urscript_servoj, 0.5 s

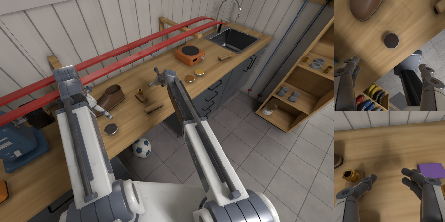R joints -17 84 243 22 -44 57, 815 133 95, 55 44 -71, 64 -77 2, 54, tips 0 -36 145, 12 34 147, -12 35 147. L joints 29 106 23 0 -106 61, 424 377 215, 0 0 -100, 0 -100 0, 126, tips 0 75 145, 12 -74 147, -12 -74 147. Torso joints 688. Camera 36 5 791, 61 3 -79, 5 -100 0
servoj([-0.3001, 1.4681, 0.243, 0.3853, -0.7621, 0.9870]) # right
rq_move(146) # right
set_thumb([0.000, -0.036, 0.145]) # right
set_index([0.012, 0.034, 0.147]) # right
set_middle([-0.012, 0.035, 0.147]) # right
servoj([0.5049, 1.8495, 0.023, 0.0001, -1.8506, 1.0663]) # left
rq_move(0) # left
set_thumb([0.000, 0.075, 0.145]) # left
set_index([0.012, -0.074, 0.147]) # left
set_middle([-0.012, -0.074, 0.147]) # left
set_torso([0.688])

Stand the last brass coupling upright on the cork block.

servoj([-0.1611, 1.4296, 0.250, 0.4364, -0.6052, 0.9997]) # right
set_index([0.012, 0.035, 0.147]) # right
set_middle([-0.012, 0.035, 0.146]) # right
